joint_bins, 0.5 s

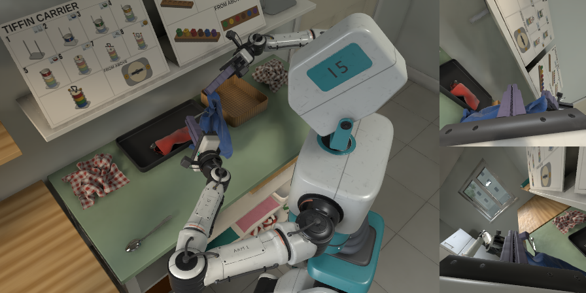R joints 119 64 -111 104 -3 40 -26, 492 -91 1155, 22 96 -16, 59 -26 -77, 2. L joints 93 48 -101 129 -15 -39 -7, 523 -8 1078, 73 -69 1, -24 -25 94, 2. Torso joints 291. Base. Camera 51 764 1942, 29 -61 -74, -90 -43 0

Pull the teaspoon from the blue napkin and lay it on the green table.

123 111 132 126 136 113 123 0 129 128 128 128 129 128 128 0 127 128 128 128
